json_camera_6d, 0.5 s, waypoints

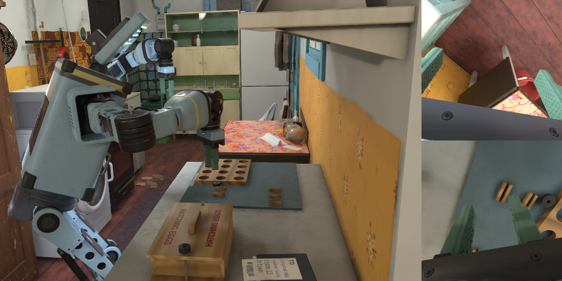R 3 78 1304, 4 97 24, -45 -20 87, 41. L -200 -221 1833, 3 97 25, -42 -22 88, 110. Base. Camera 540, -3 -97 -25
{"right": {"position": [0.003, 0.078, 1.304], "rotation": [-0.894, 0.143, -0.425, -0.446, -0.200, 0.872], "gripper": 0.041}, "left": {"position": [-0.200, -0.221, 1.833], "rotation": [-0.907, 0.137, -0.397, -0.419, -0.216, 0.882], "gripper": 0.110}, "base": [0.000, 0.000, 0.000]}

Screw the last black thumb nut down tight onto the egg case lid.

{"right": {"position": [0.016, 0.073, 1.417], "rotation": [-0.198, 0.246, -0.949, -0.979, -0.009, 0.202], "gripper": 0.041}, "left": {"position": [-0.201, -0.221, 1.833], "rotation": [-0.908, 0.137, -0.397, -0.419, -0.216, 0.882], "gripper": 0.110}, "base": [0.000, 0.000, 0.000]}
